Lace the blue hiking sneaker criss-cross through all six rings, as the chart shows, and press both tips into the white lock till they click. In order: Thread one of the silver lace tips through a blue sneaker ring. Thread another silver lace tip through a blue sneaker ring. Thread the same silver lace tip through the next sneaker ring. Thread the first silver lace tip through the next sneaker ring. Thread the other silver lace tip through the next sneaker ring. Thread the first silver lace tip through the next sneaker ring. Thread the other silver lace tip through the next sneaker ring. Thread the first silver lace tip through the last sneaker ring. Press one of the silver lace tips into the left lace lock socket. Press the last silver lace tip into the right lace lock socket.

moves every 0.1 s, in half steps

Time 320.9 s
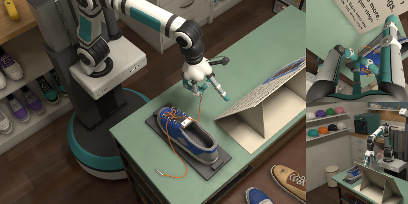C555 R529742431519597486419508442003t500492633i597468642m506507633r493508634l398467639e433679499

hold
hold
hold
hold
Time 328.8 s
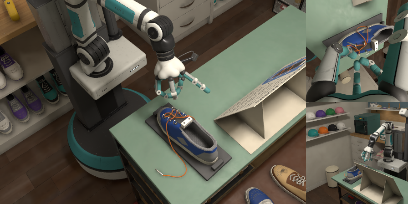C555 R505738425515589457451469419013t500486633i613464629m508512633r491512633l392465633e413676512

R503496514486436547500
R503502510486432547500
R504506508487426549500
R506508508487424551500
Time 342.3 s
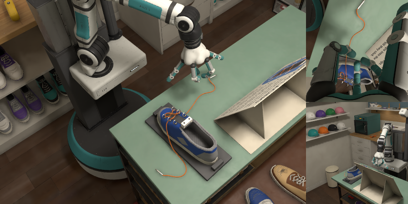C555 R527747451518596480528475407019t500482633i612464630m510514633r490514633l387463629e424676507

R431464397503552484500
R430470395505552486500
R433474399507552486500
R433476399507550486500
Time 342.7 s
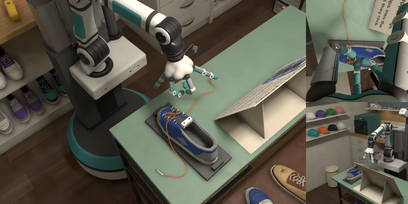C555 R512740428521595476486479403019t500482633i612464630m510514633r490514633l387463629e420676507

R430480395507548486500
R432490389505544488500
R434506387505536490500
R438520387506530492500
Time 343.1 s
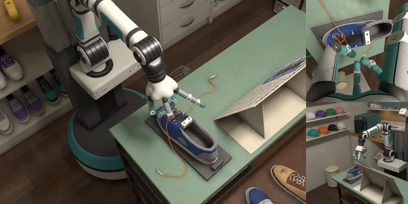C555 R497738404522594475453488412019t500482633i612464630m510514633r490514633l387463629e422677501

R440528385504528494500
R444534391504524496500
R449540403506520496500
R458550422506516500500
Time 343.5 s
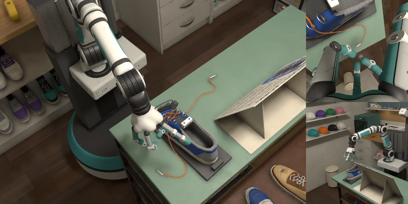C555 R485746380522595476437494422019t500482633i612464630m510514633r490514633l387463629e427680486

R471562449506510504500
R480570469508506508500
R485574475509504510500
R487564479508502508500
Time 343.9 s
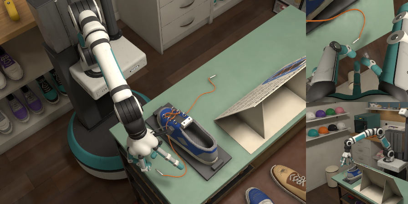C555 R480762371516597481433496426019t500482633i612464630m510514633r490514633l387463629e430685475

R489544487506500506500
R494524494
R498508498
hold
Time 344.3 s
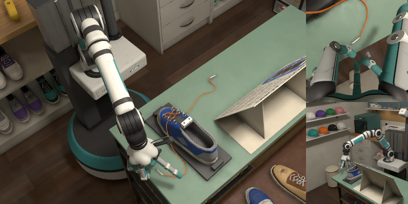C555 R479768369513598484433497426019t500482633i612464630m510514633r490514633l387463629e431688471

hold
hold
hold
R500498504
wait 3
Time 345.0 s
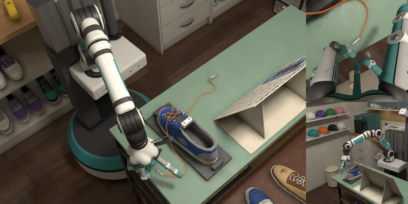C555 R479768369513598484433497426019t500482633i612464630m510514633r490514633l387463629e431687471

R506504500504500504500
R516512499508500508500
R530522498513500511500
R536526496517500515500
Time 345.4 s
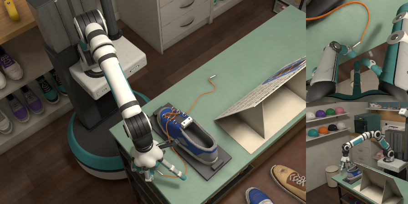C555 R483771369508599490433498425019t500482633i612464630m510514633r490514633l387463629e435691466

R534528496517500515500
R526528499513500511500
R514522501506500506500
R504518502
